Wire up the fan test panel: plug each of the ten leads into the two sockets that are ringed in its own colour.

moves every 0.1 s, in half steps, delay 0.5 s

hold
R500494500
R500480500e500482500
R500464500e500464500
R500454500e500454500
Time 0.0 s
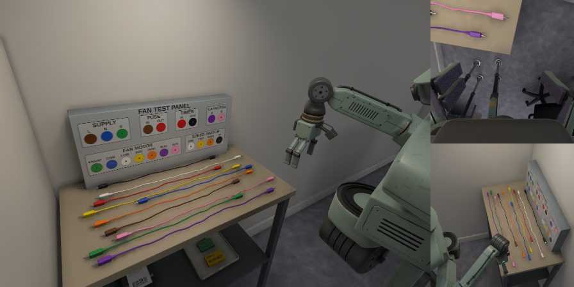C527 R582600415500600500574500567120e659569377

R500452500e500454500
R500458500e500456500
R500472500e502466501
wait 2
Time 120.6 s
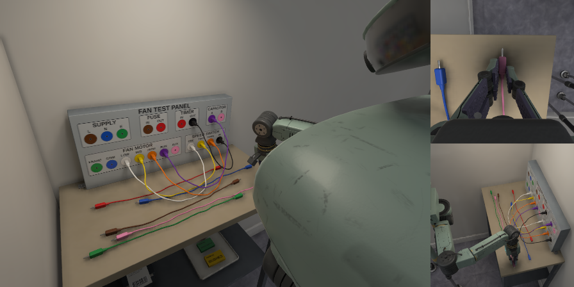C527 R562629428525596516554500416012e614568358

R442434550500438500500
R439440553503436499500
R442440552502436501500
R440438551502434501500e463492532
R440440551502434501500e459490532
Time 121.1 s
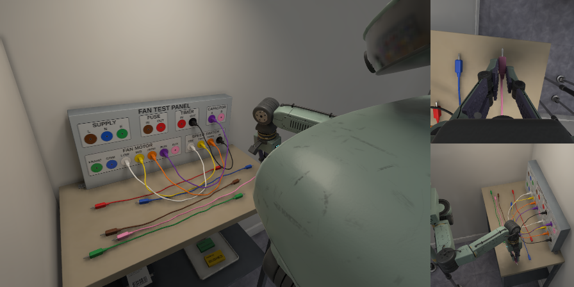C527 R558615430522596519565500424012e612563358

R439440553503434499500e453492537
R440442551502434501500e450498540
R438442550502434501500e444494538
R440442551502436501500
R443452548503444499500
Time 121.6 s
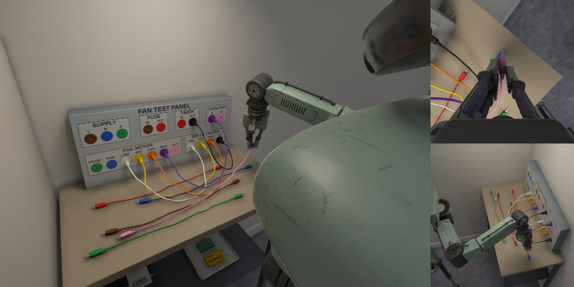C527 R543598444508596528596500472012e603560367

R449470542503452499500
R467500527503470499500
R485522514502484501500
R496522505
hold
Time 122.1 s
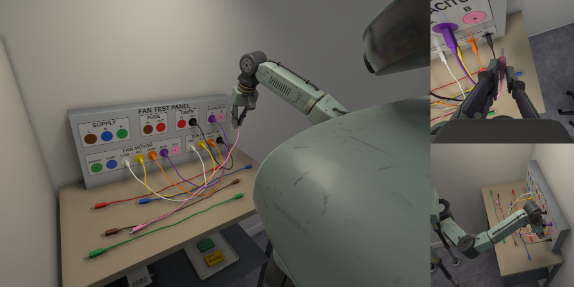C527 R527583457490596527595501531012e588558378

hold
hold
R499500502
R496500505500498500500
R495500509498498499500
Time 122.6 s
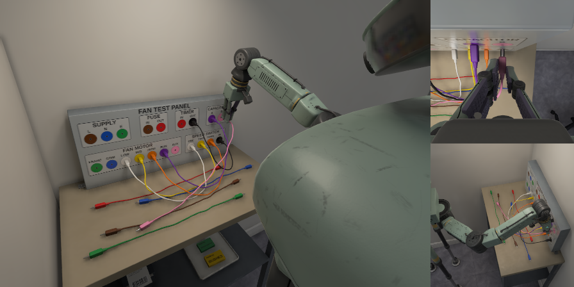C527 R519582464484595525585500553012e580561383

R495500509
R495500509
R495500509
R492500510
R492500510504500501500
R492500512506500502500
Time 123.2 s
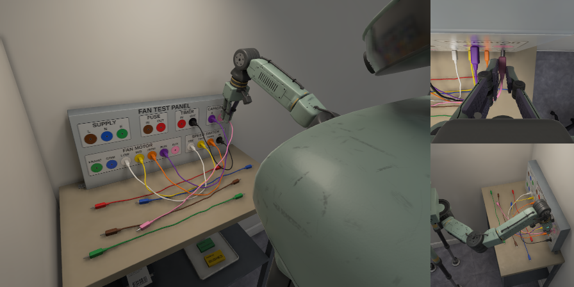C527 R518582465483596525584501554012e578561384

R492502510506500502500e503498499
R492502512507500505500e505498498
R490502516
R488502517507500505500
R487504519509500505500
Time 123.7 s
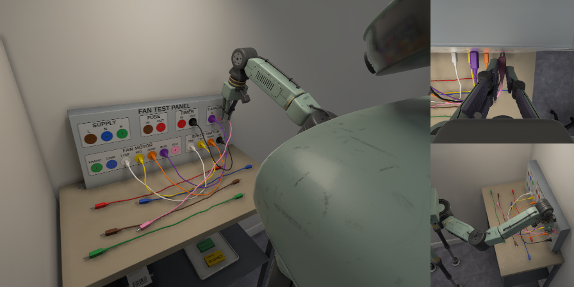C527 R518583467484596524584500554012e575561385

R488504515509500505500
hold
R492502512503500503500
R493502508500500500500
R496500505498500499500
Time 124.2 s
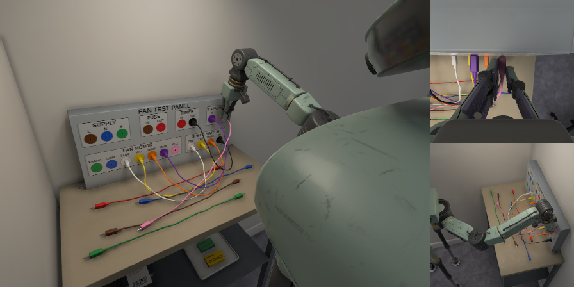C527 R517583468483595526584500554012e575560384

R498500499497500497500
R498498499
R498500499498498499500
hold
hold
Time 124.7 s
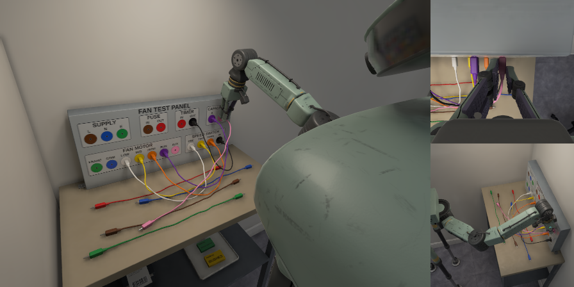C527 R517583468482595527584500554012e575560384

R499500497500498500510
hold
hold
R502500501
R500492500
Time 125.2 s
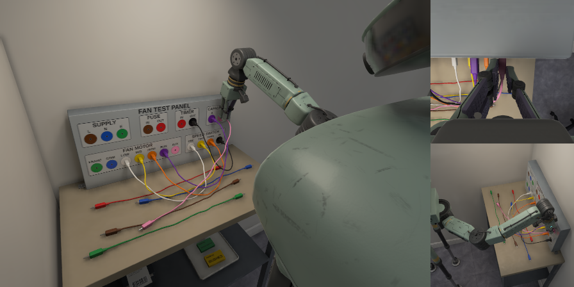C527 R517583468484595525584500554012e574560385

R496474494500498500500
R486462478500490500500
R472470448500476500500
R458486420498464499500e530496487
R444498400498454499500e532500488
